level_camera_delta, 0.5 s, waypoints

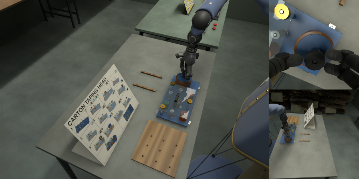R 325 795 894, 1 100 -1, 0 1 100, 41, tips 0 -33 159, 15 31 160, -15 31 160. Base. Camera 903, 0 73 69, 100 0 0

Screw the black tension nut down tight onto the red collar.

R501500501500412500501t500500500i500501500m500500500 B500500500
